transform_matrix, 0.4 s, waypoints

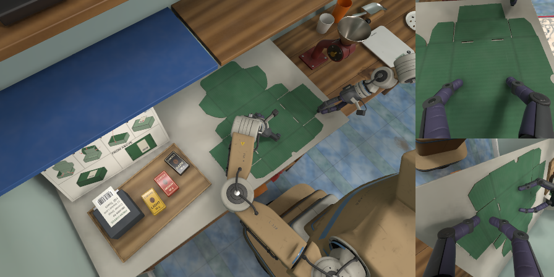R 411 -186 900, 25 56 -79, 32 72 62, 16, tips 0 -17 146, 0 16 146. L 485 13 867, 1 -63 -78, -100 -2 0, 81, tips 0 48 146, 0 -49 146. Base. Camera 249 485 1874, 31 -22 -93, -57 -82 0
right matrix: -0.913 0.318 0.255 0.411 0.407 0.719 0.562 -0.186 -0.005 0.617 -0.787 0.900; gripper: 0.016; thumb: 0.000 -0.017 0.146; index: 0.000 0.016 0.146
left matrix: 0.010 -1.000 0.014 0.485 -0.780 -0.016 -0.626 0.013 0.626 -0.004 -0.780 0.867; gripper: 0.081; thumb: 0.000 0.048 0.146; index: 0.000 -0.049 0.146
base: 0.000 0.000 0.000

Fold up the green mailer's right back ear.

right matrix: -0.918 0.314 0.244 0.509 0.397 0.723 0.565 -0.174 0.001 0.616 -0.788 0.925; thumb: 0.000 -0.016 0.145; index: 0.000 0.016 0.147
left matrix: 0.011 -1.000 0.007 0.484 -0.786 -0.013 -0.618 0.012 0.618 0.001 -0.786 0.857; gripper: 0.066; thumb: 0.000 0.044 0.147; index: 0.000 -0.043 0.148
